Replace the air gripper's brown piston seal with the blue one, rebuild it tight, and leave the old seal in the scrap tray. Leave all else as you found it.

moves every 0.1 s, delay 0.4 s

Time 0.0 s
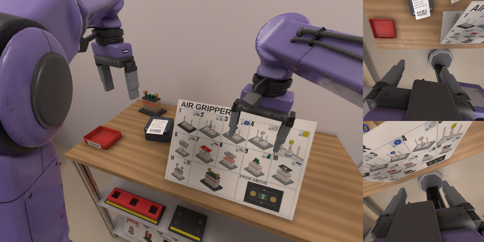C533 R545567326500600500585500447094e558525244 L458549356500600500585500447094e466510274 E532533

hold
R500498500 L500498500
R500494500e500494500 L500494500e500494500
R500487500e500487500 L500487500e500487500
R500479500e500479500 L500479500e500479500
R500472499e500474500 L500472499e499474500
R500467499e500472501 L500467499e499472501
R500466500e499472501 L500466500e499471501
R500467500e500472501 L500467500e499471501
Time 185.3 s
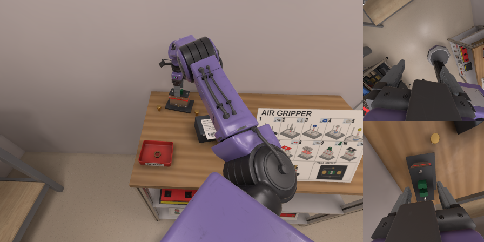C549 R497640419500600500483500401068e511553344 L365542202500600500564500577094e447503200 E450549

R464511487500436500500
R464513486500436500500
R466516487500436501500
R468520487500437501500
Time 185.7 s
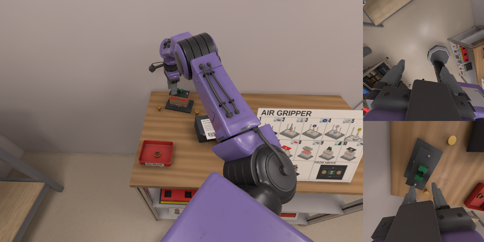C549 R488638416500600500544500410042e510550342 L365543202500600500564500577094e447504200 E450549

R473526490500437500500
R478530492500438500500
R486529495500448500500
R492523497500460501500
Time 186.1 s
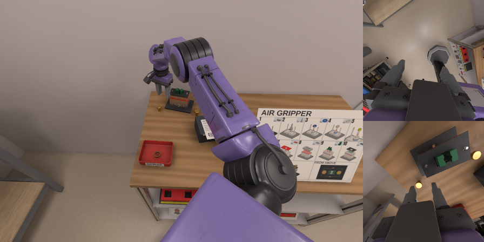C549 R477642412500600500591500459042e507552341 L365542202500600500564500577094e447504200 E450549

R497514499500476501500
R499507499500487500500
R500503499500495500500
hold
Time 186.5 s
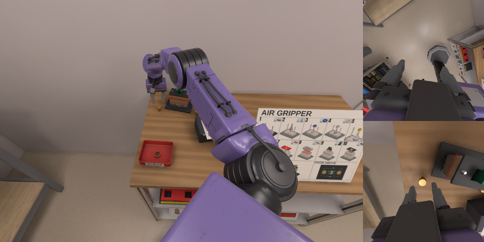C549 R470651409500600500598500521042e505559342 L365543202500600500564500577094e448504200 E450549

R500500500
hold
hold
R500512500
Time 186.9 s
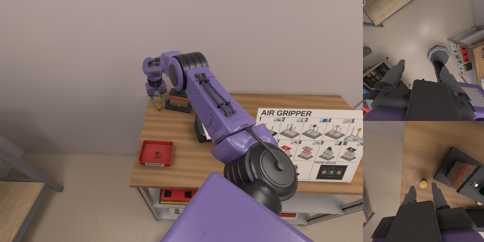C549 R470653409500600500593500536042e505561343 L365542202500600500564500577094e447504200 E450549

R500523500
R500527500
R500522500
R500514500
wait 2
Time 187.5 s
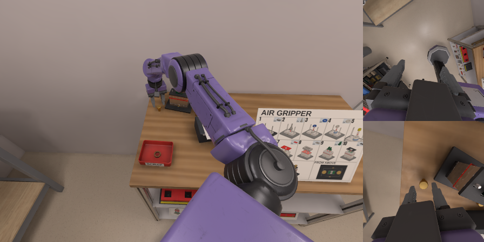C549 R470656409500600500593500536042e505563343 L365542202500600500564500577094e447504200 E450549

hold
R500500500500500500474
hold
hold
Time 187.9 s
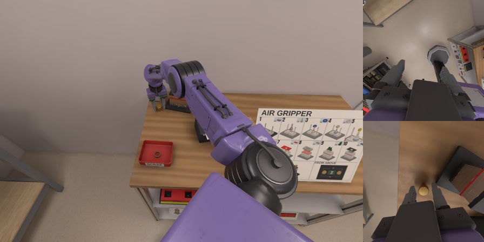C549 R470662409500600500593500536042e505568343 L365542202500600500564500577094e447503200 E450549

hold
hold
hold
R500492500
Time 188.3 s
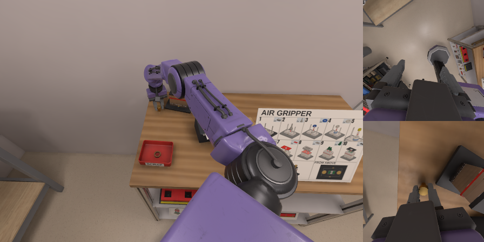C549 R470662409500600500593500536025e505568344 L365542202500600500564500577094e447504200 E450549

R500484500500497500500
R500470500500480500500
R501460500500461500500
R501453500500445500500
R503451502500438500500
R509453506500435500500
R516457511500434500500
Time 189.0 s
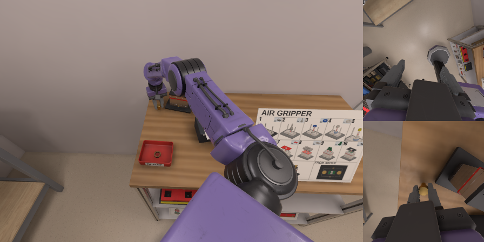C549 R470658409500600500592500540025e505565343 L365542202500600500564500577094e447504199 E450549

R524464517500433500500
R531472522500433500500
R536480525500433500500
R537486526500436500500
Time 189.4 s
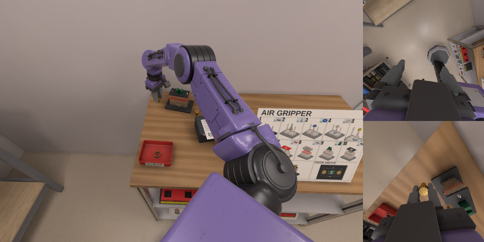C549 R470644410500600500552500586025e510555344 L365543202500600500564500577094e447504200 E450549

R533491523501446500500
R525494518501458500500
R516496511501474500500
hold
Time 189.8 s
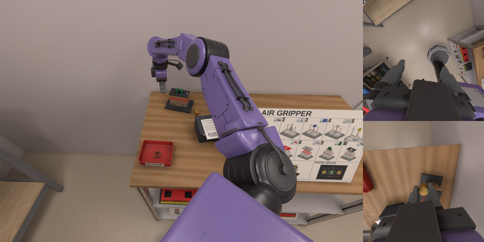C549 R479634416500600500482500598025e518554346 L365543202500600500564500577094e447504200 E450549

hold
hold
hold
hold
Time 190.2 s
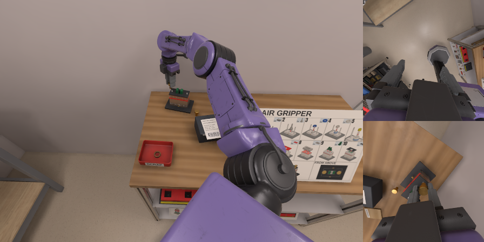C549 R487631422500600500437500577025e522558348 L365542202500600500564500577094e447503199 E450549

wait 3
R500505500
R500511500
R500515500
R500514500500499500500
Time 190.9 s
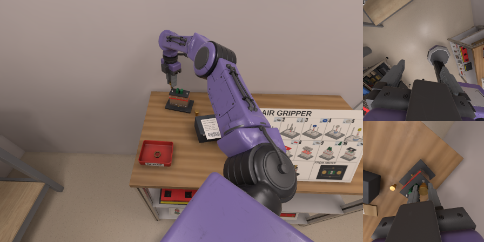C549 R488631423500600500433500574025e523558348 L365542202500600500564500577094e447503200 E450549

R500510500
hold
R500502500500500500500
R500500500
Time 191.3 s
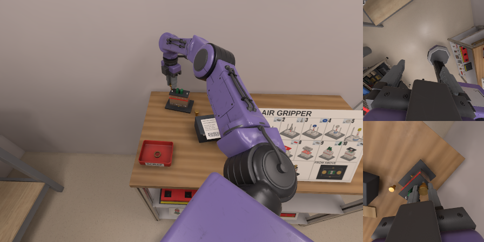C549 R488634423500600500433500574025e522559348 L365542202500600500564500577094e447504200 E450549

hold
hold
R500500500500525500500
R499500499500550500500
